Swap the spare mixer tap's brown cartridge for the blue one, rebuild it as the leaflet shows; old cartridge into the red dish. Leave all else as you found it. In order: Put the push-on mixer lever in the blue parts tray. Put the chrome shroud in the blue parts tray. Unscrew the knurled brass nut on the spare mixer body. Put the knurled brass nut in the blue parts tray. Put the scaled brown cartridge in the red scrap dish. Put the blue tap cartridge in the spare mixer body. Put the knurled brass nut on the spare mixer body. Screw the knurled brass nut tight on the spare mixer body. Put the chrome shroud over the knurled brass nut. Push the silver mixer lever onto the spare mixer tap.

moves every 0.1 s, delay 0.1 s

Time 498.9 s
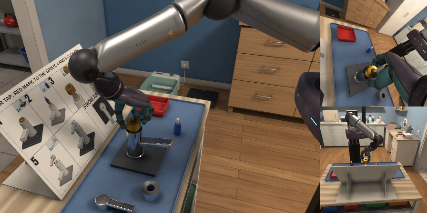C534 R481618404499600501595501533045t515517624i524577625m506576625r490540566l479539559e535541421

R501499501499575500500
R501499502499575500500
R501499501498575500500e527505560
R502499501498576500500e538512573
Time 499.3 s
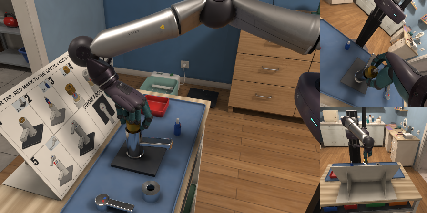C534 R481618404499600501589501455045t515517624i524577625m506576625r490540566l479539559e539544435

R501498500498576500500e547512576
R501497500498576501500e554507573
R500496500499576502500e557498564
R501496499499576502500
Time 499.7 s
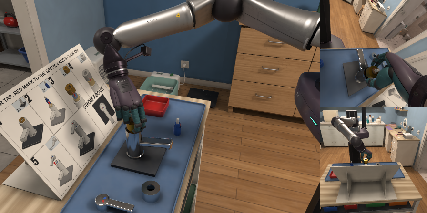C534 R481618405501600502528501404045t515517624i524577625m506576625r490540566l479539559e554547457

R501496499499575502500
R501497498498570502500
R502498499498560502500
R502498499498544502500
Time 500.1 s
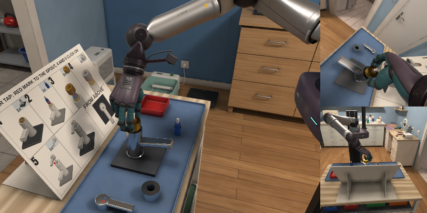C534 R481618405501600501452502412045t515517624i524577625m506576625r490540566l479539559e567533464

R502498500499526502500
hold
hold
R501500500500501501500
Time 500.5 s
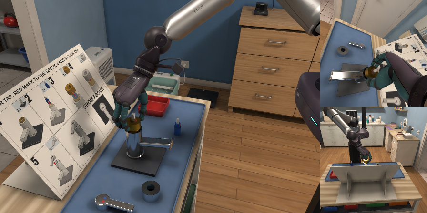C534 R481618405500600500428500431045t515517624i524577625m506576625r490540566l479539559e568524461

hold
hold
hold
R502499499t500505500i500495500m500495500
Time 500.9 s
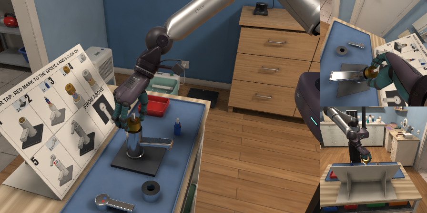C534 R481618405500600500427500431045t515517624i524577625m506576625r490540566l479539559e568524461

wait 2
Rt500500501i500496500m500495500
Rt500501500i499500500m500499500
R501499499500498500500t501509499i499497500m500496499r500500498l500500499
R501499500501486500500t501518496i499493499m500493498r500500497l501500497
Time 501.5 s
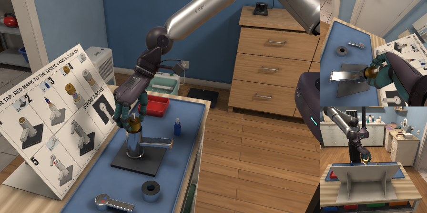C534 R481618404500600500428500431037t515520625i524572625m506572626r490540566l479539559e568524461

R501499500501471500500t502519495i499492498m500492497
R501499500501453500500t501517496r500500497
R500498500500439500500t501519495i499490498m500490497r500500497l501501497
R501498499500430499500t500521495i499489498m500489497
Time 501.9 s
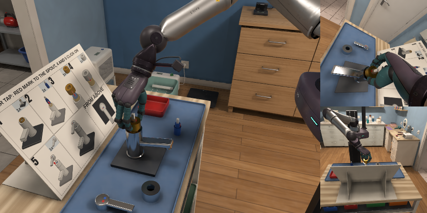C534 R481618405500600501453501412034t516522624i524571625m506571625r490540563l479539556e566539465

R501498499499426499500r500500497
R501498499499425499500r500500497l500500498
R501498499499425499500t499522494l500500498
R501498499500424499500
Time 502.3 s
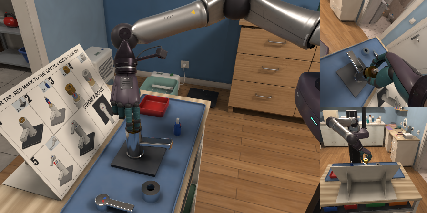C534 R481618405499600500528501404034t516522624i524571625m506571625r491540559l479540553e551551454

R501498499501424499500r499501498l500501499
R501498499501424499500
R501497499501424499500e471491438
R501497498501424499500r500501499l500501499e480476444
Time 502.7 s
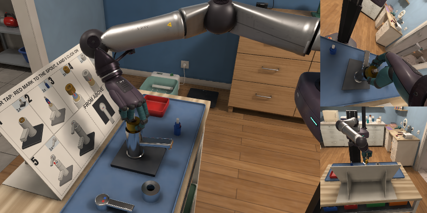C534 R481618405499600499589501454033t516522624i524571625m506571625r490541557l479541552e538552435

R501497498502424500500e487460450
R501497499502424500500e495452459
R501497499502424500500r500502499
R501497500501424500500
